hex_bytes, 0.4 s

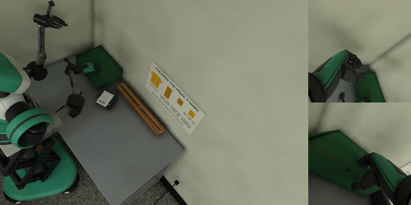R -176 1438 1159, 28 93 23, 71 -36 61, 77, tips 15 1 125, 21 93 125, 4 93 125, -13 93 121, -28 93 108. L -349 1101 1240, 69 63 37, 64 -27 -72, 20, tips 15 -29 124, 21 -64 125, 4 -65 125, -12 -65 121, -28 -68 110. Base. Camera 1534, 16 82 54, 98 -19 0

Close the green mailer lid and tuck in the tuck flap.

81280D74D80080080035A80081A800800800800800800800800800800800800800800800800800800800CA2800800800800800800800800800800800800800800800800800800
